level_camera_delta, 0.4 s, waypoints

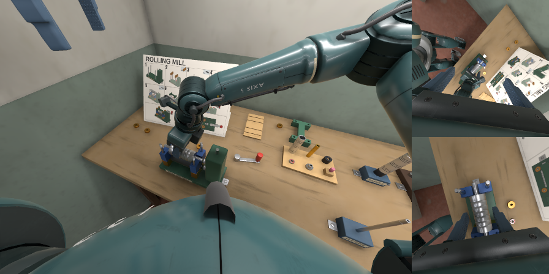R -78 352 272, -26 96 12, 41 0 91, 54. L -195 46 266, 0 100 0, -11 0 99, 110. Base. Head 4 48. Camera 473, 0 74 67, 100 0 0

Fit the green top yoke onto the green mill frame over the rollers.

R546449515500488498497 L500500500 B500500500 E500499
